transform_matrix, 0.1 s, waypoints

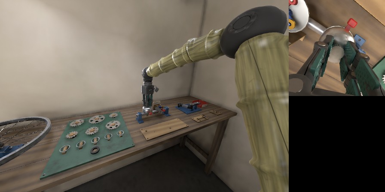R 801 -187 132, 0 0 -100, -49 87 0, 24. Base. Head -12 19. Camera 141 -20 437, 92 -20 -33, -21 -98 0
matrix: -0.870 -0.493 -0.001 0.801 -0.493 0.870 0.002 -0.187 0.000 0.002 -1.000 0.132; gripper: 0.024
base: 0.000 0.000 0.000
head: -0.211 0.339

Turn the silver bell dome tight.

matrix: -0.867 -0.498 0.003 0.801 -0.498 0.867 -0.001 -0.186 -0.002 -0.002 -1.000 0.132; gripper: 0.034
head: -0.208 0.339
